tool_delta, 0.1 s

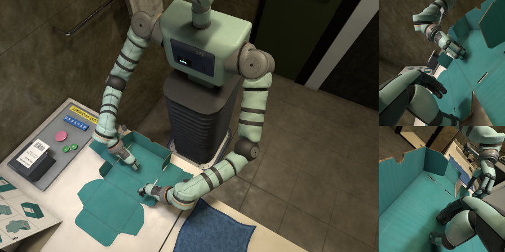R -269 923 333, 1 100 -1, 71 -1 -71, 22, tips 13 23 103, 18 57 105, 3 58 105. L -179 881 184, -36 93 -11, 87 29 -39, 43, tips 11 -5 105, 17 -60 105, 3 -61 105. Base. Camera 1757, -2 87 49, 100 2 0

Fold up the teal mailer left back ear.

R500497510501500500506t500497501i500502501m500502501 L502468499501500500487t501481499m500500500
